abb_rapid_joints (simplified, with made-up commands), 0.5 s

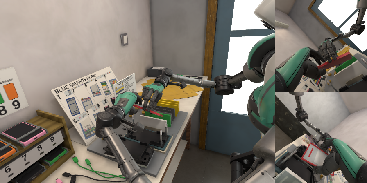R joints 44 35 -37 100 110 -58 -69, 478 7 150, 16 63 -76, -13 78 62, 59, tips 15 9 125, 24 83 125, 7 84 125, -10 43 56, -22 42 51. L joints 50 42 -42 90 134 -55 -80, 520 39 173, 15 -75 -65, 2 66 -75, 19, tips 15 -30 125, 24 -64 126, 6 -64 125, -10 -41 63, -22 -40 56. Torso joints 259. Base. Camera 198 558 494, 47 -79 -38, -87 -48 -9
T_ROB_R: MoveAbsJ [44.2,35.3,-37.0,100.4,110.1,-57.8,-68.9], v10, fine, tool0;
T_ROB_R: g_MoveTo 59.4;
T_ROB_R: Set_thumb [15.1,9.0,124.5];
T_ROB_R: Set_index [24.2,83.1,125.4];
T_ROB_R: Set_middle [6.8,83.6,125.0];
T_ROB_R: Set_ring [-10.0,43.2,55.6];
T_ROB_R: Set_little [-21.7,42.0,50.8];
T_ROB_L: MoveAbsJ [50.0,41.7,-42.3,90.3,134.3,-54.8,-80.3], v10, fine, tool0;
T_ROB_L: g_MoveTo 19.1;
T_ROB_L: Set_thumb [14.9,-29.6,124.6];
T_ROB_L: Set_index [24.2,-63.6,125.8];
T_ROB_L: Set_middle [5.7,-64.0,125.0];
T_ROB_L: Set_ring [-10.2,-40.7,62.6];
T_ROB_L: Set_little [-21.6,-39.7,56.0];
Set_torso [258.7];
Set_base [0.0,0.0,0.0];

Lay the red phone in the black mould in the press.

T_ROB_R: MoveAbsJ [44.9,35.4,-37.7,100.7,109.3,-57.9,-67.8], v10, fine, tool0;
T_ROB_R: g_MoveTo 44.7;
T_ROB_R: Set_thumb [18.2,54.4,111.6];
T_ROB_R: Set_index [22.0,58.4,121.3];
T_ROB_R: Set_middle [6.0,59.9,119.1];
T_ROB_R: Set_ring [-10.1,43.6,55.4];
T_ROB_R: Set_little [-21.3,42.0,50.7];
T_ROB_L: MoveAbsJ [50.9,45.5,-40.7,91.4,134.9,-58.1,-77.9], v60, fine, tool0;
T_ROB_L: g_MoveTo 20.0;
T_ROB_L: Set_thumb [15.1,-29.0,124.6];
T_ROB_L: Set_index [24.2,-63.8,125.8];
T_ROB_L: Set_middle [6.7,-64.0,125.0];
T_ROB_L: Set_ring [-10.1,-39.9,65.4];
T_ROB_L: Set_little [-21.8,-39.6,59.4];
Set_base [0.2,0.1,0.0];
